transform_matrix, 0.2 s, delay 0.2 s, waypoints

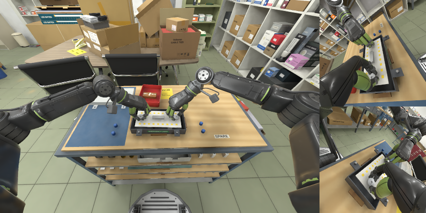R 453 -84 66, 0 0 -100, -30 96 0, 16, tips 9 33 123, 25 65 125, 5 63 123, -10 43 56, -22 42 51. L 445 92 67, -2 0 -100, -29 96 1, 9, tips 21 -37 122, 24 -57 123, 5 -66 123, -10 -41 57, -22 -42 51. Base. Head 0 46. Camera 103 0 500, 69 0 -72, 0 -100 0
right matrix: -0.955 -0.295 0.001 0.453 -0.295 0.955 0.002 -0.084 -0.001 0.002 -1.000 0.066; gripper: 0.016; thumb: 0.009 0.033 0.123; index: 0.025 0.065 0.125; middle: 0.005 0.063 0.123; ring: -0.010 0.043 0.056; little: -0.022 0.042 0.051
left matrix: -0.955 -0.295 -0.017 0.445 -0.295 0.956 0.004 0.092 0.015 0.008 -1.000 0.067; gripper: 0.009; thumb: 0.021 -0.037 0.122; index: 0.024 -0.057 0.123; middle: 0.005 -0.066 0.123; ring: -0.010 -0.041 0.057; little: -0.022 -0.042 0.051
base: 0.000 0.000 0.000
head: -0.002 0.803

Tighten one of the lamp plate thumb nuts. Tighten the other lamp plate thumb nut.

right matrix: -0.993 -0.118 -0.001 0.453 -0.118 0.993 0.008 -0.083 0.000 0.008 -1.000 0.068; gripper: 0.001; thumb: 0.024 0.062 0.110; index: 0.021 0.051 0.120; middle: 0.006 0.054 0.119; ring: -0.010 0.042 0.056; little: -0.021 0.041 0.052
left matrix: -0.993 -0.116 -0.009 0.449 -0.116 0.993 -0.003 0.093 0.009 -0.002 -1.000 0.068; gripper: 0.000; thumb: 0.013 -0.060 0.111; index: 0.022 -0.048 0.120; middle: 0.006 -0.054 0.119; little: -0.021 -0.041 0.052
